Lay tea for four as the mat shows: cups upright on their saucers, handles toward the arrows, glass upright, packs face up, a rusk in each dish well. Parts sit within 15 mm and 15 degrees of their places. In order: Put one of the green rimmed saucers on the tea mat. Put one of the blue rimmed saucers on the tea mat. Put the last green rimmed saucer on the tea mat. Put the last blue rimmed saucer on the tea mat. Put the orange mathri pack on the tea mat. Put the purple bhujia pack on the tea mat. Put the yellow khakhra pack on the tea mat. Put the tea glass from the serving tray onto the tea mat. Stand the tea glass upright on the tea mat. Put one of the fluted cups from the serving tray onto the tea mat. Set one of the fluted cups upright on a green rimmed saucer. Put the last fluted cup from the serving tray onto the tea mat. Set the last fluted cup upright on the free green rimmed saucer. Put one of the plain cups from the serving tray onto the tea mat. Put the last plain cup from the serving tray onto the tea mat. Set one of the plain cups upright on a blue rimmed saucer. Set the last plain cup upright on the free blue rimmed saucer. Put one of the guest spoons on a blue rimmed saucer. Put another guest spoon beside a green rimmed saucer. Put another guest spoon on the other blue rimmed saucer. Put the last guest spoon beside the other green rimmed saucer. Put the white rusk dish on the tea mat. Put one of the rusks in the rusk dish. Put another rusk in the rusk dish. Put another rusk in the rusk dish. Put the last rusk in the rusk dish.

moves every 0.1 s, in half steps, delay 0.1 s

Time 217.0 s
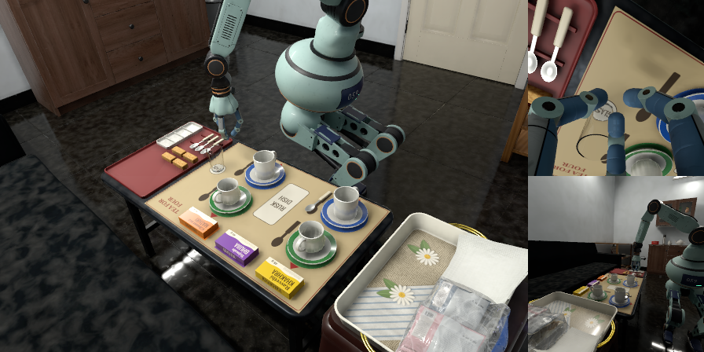C538 R451681545501600500573500432019t500482646i515508647m485509646e494545550

R413530579500498502500
R422528572500498502500
R439522556500498502500
R460514536
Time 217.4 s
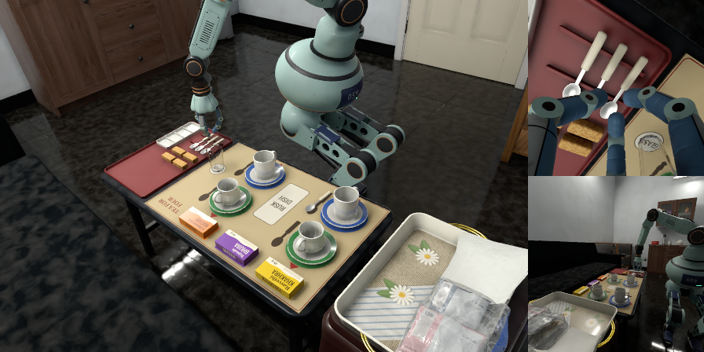C538 R433688562501600499575499433019t500482646i515508647m485509646e482554562

R479506518
hold
hold
hold
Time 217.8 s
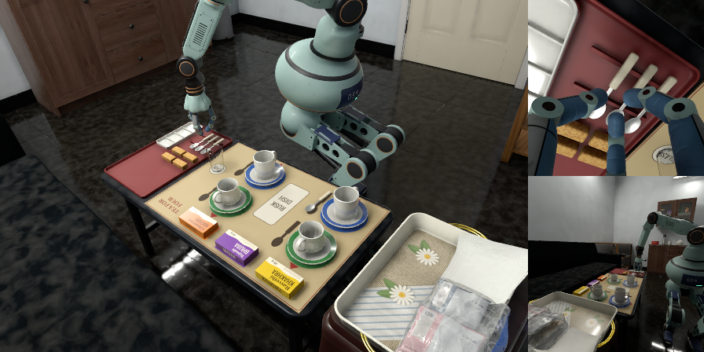C538 R429689565500600500575500434019t500482646i515508647m485509646e480555564

hold
hold
R500524498500504500500
R500548498500510500500
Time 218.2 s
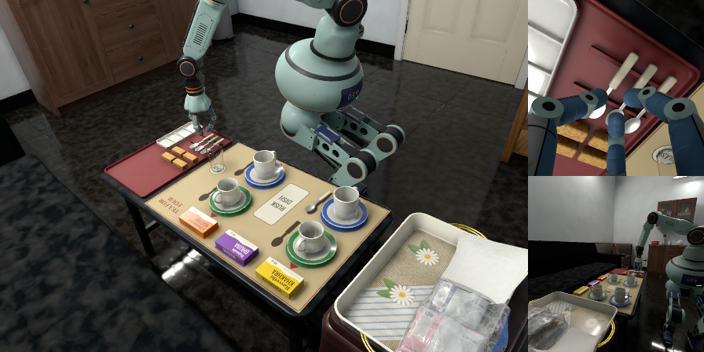C538 R429691565500600500574500433019t500482646i515508647m485509646e479557563

R500550498
R500538498500502500500
R502522500
R500506500
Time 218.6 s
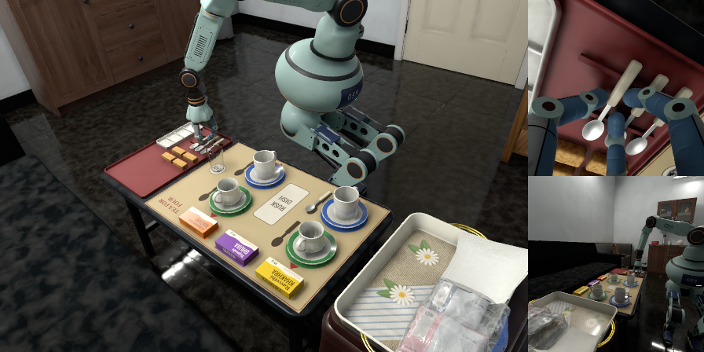C538 R429700564500600500572500430019t500482646i515508647m485509646e477563562

hold
hold
Rt500504500i496498500m504497500
hold
Rt500505500i496497500
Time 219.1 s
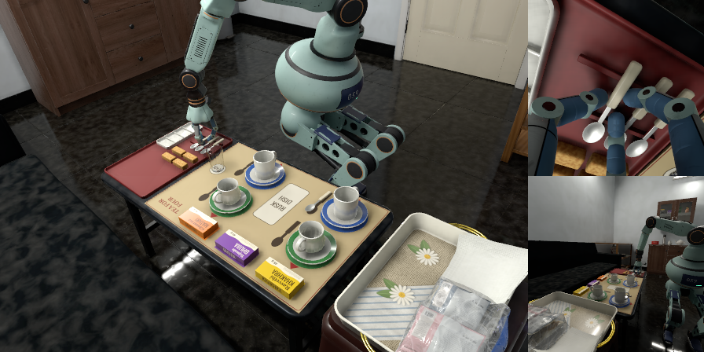C538 R429699565500600500572500430016t500484647i514508647m486508647e477563562

Rt500499500i500500499m504497500
Rm505497500
Ri501500499
Rm505497499
